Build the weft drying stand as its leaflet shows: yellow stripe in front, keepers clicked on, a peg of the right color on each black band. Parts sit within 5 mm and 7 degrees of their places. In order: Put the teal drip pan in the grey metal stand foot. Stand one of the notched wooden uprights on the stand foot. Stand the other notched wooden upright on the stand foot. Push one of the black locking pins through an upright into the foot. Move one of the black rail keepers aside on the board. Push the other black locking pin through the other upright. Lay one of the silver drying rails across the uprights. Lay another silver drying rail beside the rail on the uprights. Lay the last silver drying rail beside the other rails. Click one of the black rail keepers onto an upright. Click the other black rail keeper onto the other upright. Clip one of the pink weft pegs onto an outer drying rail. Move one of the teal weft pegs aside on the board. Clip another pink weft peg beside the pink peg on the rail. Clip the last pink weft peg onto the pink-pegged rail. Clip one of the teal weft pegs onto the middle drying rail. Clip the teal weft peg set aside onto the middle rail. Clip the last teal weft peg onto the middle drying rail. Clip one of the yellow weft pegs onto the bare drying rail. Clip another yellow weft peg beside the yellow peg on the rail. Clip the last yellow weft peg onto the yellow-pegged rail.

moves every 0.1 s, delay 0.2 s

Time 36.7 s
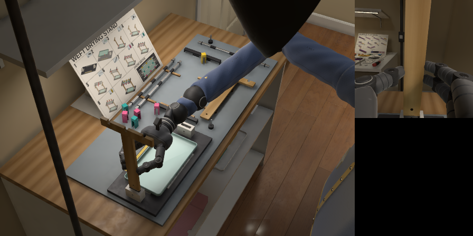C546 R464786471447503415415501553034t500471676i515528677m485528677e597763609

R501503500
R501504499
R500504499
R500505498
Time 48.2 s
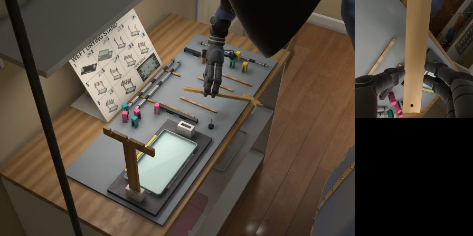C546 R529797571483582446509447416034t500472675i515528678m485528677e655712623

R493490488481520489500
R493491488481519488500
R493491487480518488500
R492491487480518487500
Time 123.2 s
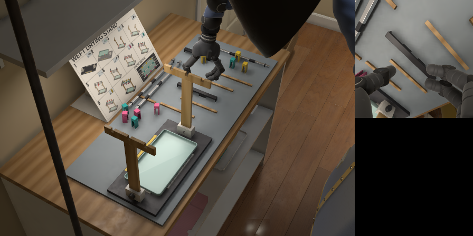C546 R525810604487598484597516518054t500454673i515530661m485530661e642706621

R508498521503495500500t500510493i500495500m500495500
R509498521502495500500t500507498i500497500m500497500
R508497521502495500500t500505499
R508498521503494500500t500505500
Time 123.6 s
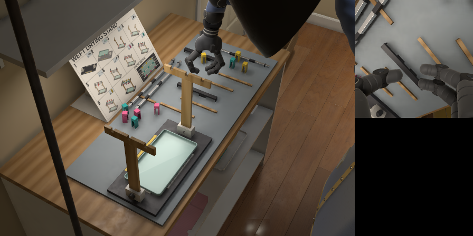C546 R528809614488598486595515526028t500469659i515520660m485520660e645704621

R508498521503494500500t500507500
R509499521503494500500t500507500
R510499521502495500500t500506500
R510499521502494500500t500501499i500499499m500499499
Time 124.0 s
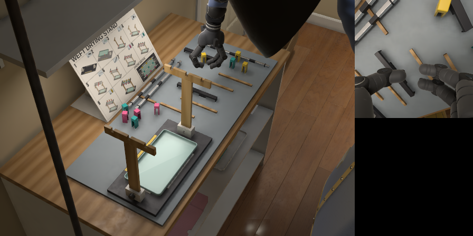C546 R532809625489599489592514535019t500477659i515518660m485518660e648705621

R509498521503494500500t500501499i500497499m500497499e502499500
R509498520503494500500i500499500m500499500e500496499
R510499520503494499500t500502500i500499500m500498500e500500500
R511500520502493499500t500501501i500502501m500501501e500501500
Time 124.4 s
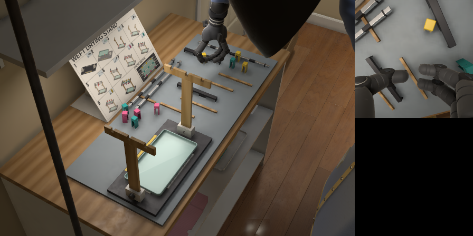C546 R535810633490599490589513543015t500479658i515517659m485517660e649705621

R511501521502493499500t500501501
R511500520503493500500
R512500519503493500500m500501500
R513500519502493499500
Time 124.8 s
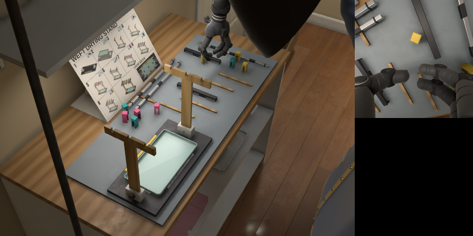C546 R540810642492599492585511552015t500480659i515518660m485517660e650704621

R512501519502493499500
R512502519503493499500
R513502519503493499500
R514502518502492499500
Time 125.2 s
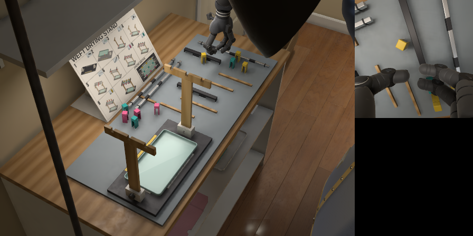C546 R546812652493600494578509562015t500480659i515518660m485518660e653705621

R515503517502492499500e499499500
R515504517502492499500e499500500
R515504516502492499500
R517506514502492498500
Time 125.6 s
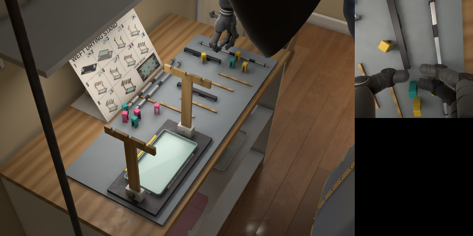C546 R551814659495600496571506570015t500480659i515518660m485518660e654705621

R517507513502492498500
R517509511502492499500
R518511509502492499500
R517512507502492499500
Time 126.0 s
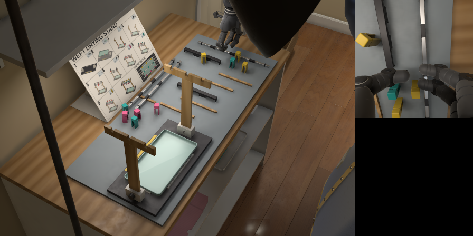C546 R558817666498600498562503578015t500480659i515518660m485518660e656706621

R513513505502492499500
R509511502501494499500
R505505500
hold
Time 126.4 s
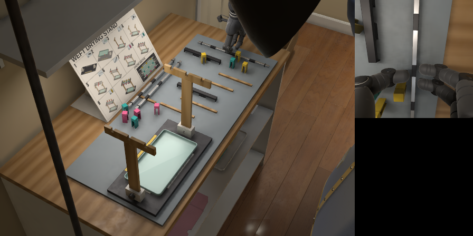C546 R564823669499600500553501585015t500480659i515518660m485518660e659709622

hold
hold
hold
R499505497501499500500
R497512496e494513503
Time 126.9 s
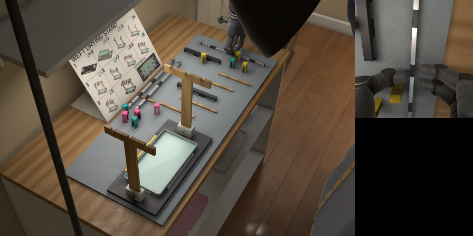C546 R565824669499600500552500585015t500480659i515518660m485518660e660709622

R498513497e494514503
R500510499e495510502
R501504499
hold
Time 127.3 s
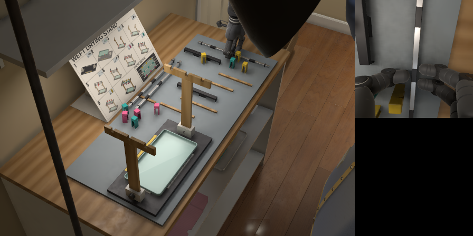C546 R564830669500600501551500586015t500480659i515518660m485518660e659713623

hold
hold
Rt500505500i500495500m500495500
hold
Ri500495500m500495500
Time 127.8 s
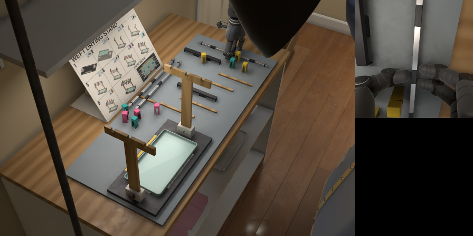C546 R564830669500600501551500586015t500481658i515518660m485518660e659713623

Rt500499500i500495500m500498500
R500499498t500502498i500498498m500498498
Rt500505496i500496497m500495497
Rt500509495i500494496m500493496
Rt500508496m500494497
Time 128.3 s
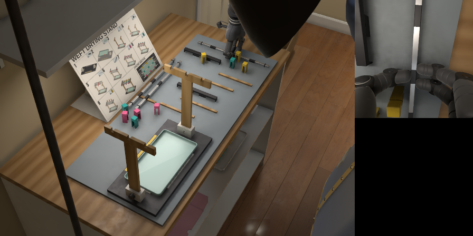C546 R564830669499600501551500586008t500484659i515513660m485514660e659713623

Rm500494497
Rm500493497
Ri500493497
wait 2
R501487500
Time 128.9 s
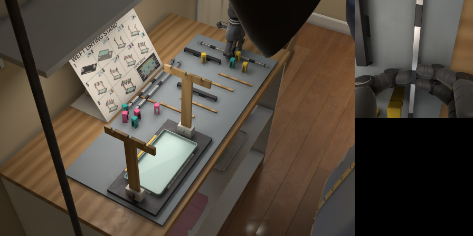C546 R564830669499600501551500586005t500486657i515513659m485513659e659713623

R500475501500501501500
R499461503501504502500
R497452504501507502500
R491443496502509503500e501485497
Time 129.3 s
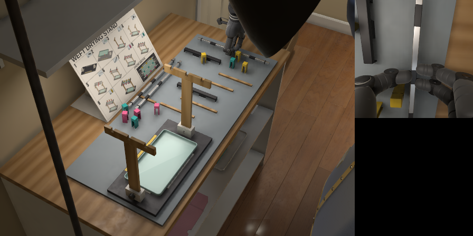C546 R564824669498600501552500585005t500485657i515513659m485513659e660712623

R485439486502511503500e500482496
R481437478502512503500e497479495
R478439475501513503500e493476494
R476440473501514504500e491473493
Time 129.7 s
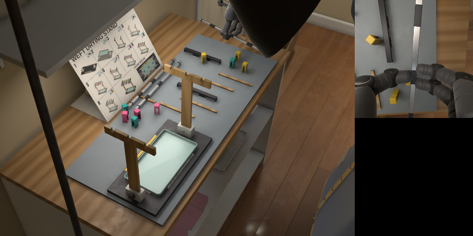C546 R558797666493600505566501575005t500485657i515513659m485513659e664704621

R476442471501514504500e490466490
R475445468501514504500e488466489
R474445465500514504500e487467488
R473449462499515505500e487471489
